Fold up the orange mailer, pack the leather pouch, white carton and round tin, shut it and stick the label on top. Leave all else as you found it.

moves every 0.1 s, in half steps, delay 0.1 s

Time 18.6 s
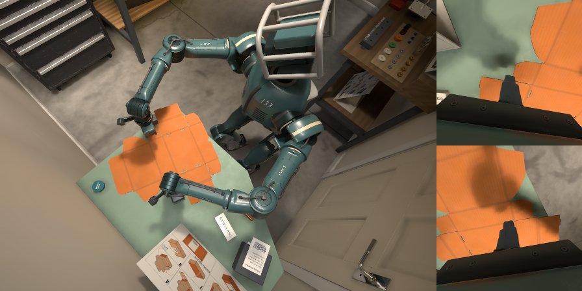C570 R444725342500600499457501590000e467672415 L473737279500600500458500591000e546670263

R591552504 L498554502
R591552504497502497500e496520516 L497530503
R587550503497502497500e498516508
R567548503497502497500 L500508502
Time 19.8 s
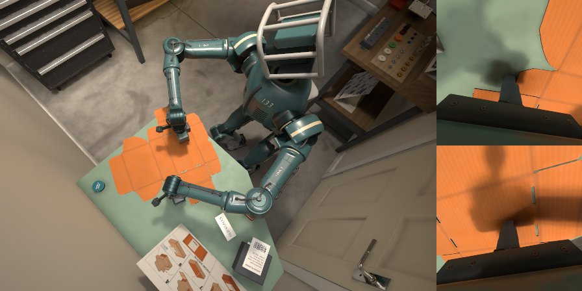C570 R473746343502600494459506591000e465682421 L473748278499600499459500591000e544676263

L490500526511500505500
R498528500 L493498515524500510500
L495492515532502513500e532508476
L495486515532502513500
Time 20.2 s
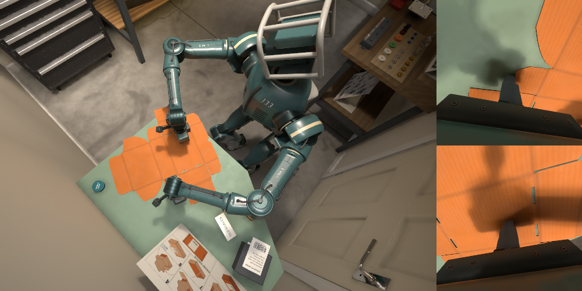C570 R473746343502600495459506591000e465682420 L472748280496600508458491590000e546677262

L494478517526502512500
L493472521519502508500
L490468526
L487468532
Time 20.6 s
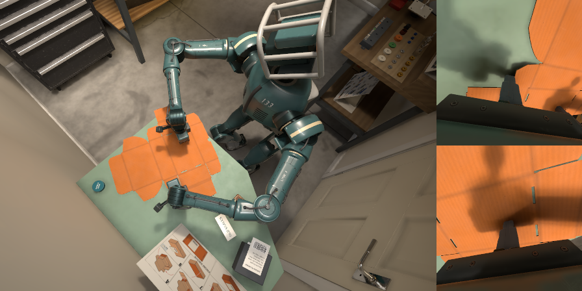C570 R473746343502600495459506591000e465682420 L472743282489597522459476588000e551678258

L483472541
L481480549502502498500
L476488552497500497500
L474492552491500494500
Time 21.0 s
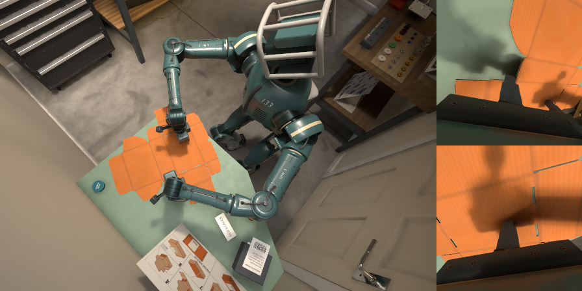C570 R473746343502600494459506591000e465682420 L469737289489597522460476588000e548676260

L474502554487500493500e450484542
L474512554485500493500e451484546
L475526548483500492500
L479536538483500492500
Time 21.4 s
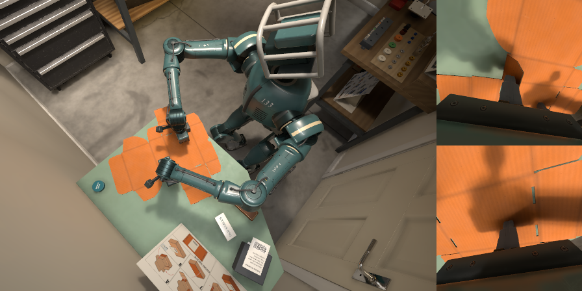C570 R473746343502600494459506591000e465682420 L464738300494599512459486590000e539673268

L486540526483500492500
L491536514485500493500
L494526507491500494500
hold
